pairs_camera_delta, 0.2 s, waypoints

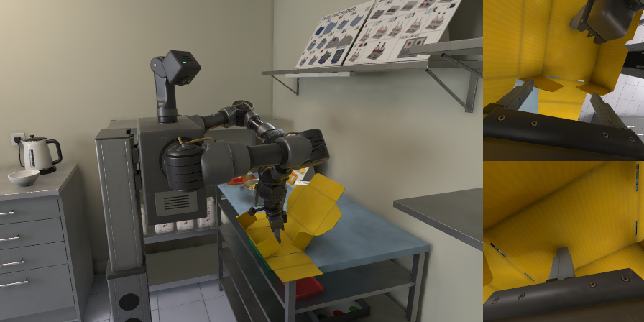R 143 307 1268, 16 92 36, -9 -35 93, 0. L 117 188 1390, -14 99 6, -95 -12 -30, 110. Base. Camera 1479, -1 -97 -25

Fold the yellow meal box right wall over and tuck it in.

R: position x=+1 y=+11 z=+2 rotation rx=-0.3 ry=+0.0 rz=+0.3 | L: position x=-22 y=+4 z=-6 rotation rx=-0.2 ry=+0.0 rz=+0.4 | base forward=+0 left=+0 turn_left=+0.0
